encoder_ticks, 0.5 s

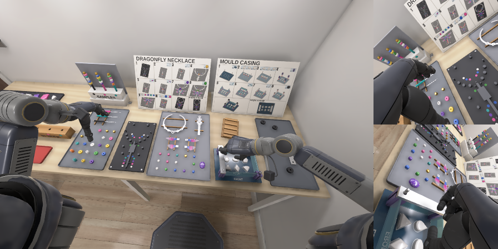R joints 74 68 -111 107 90 -41 -54, 400 -156 76, 15 6 -99, 24 97 10, 18, tips 17 24 107, 17 70 107, 7 43 73, -10 40 65, -22 40 57. L joints 89 53 -62 119 58 -92 9, 403 368 230, 0 0 -100, -100 0 0, 96, tips 15 12 123, 21 -106 124, 4 -106 125, -13 -107 122, -28 -104 102. Torso joints 661. Base. Camera 107 7 665, 60 5 -80, 9 -100 0
2894,2822,783,3266,3076,1576,1436,18,17,24,107,17,70,107,7,43,73,-10,40,65,-22,40,57,3062,2654,1346,3400,2704,1002,2146,96,15,12,123,21,-106,124,4,-106,125,-13,-107,122,-28,-104,102,661,0,0,2048

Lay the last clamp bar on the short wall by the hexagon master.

3035,2792,772,3348,2706,1595,1956,18,17,24,107,17,70,107,7,43,75,-10,40,65,-21,40,59,3060,2656,1347,3399,2705,1001,2148,96,15,12,123,21,-106,124,4,-106,125,-13,-107,122,-28,-104,102,660,0,0,2048
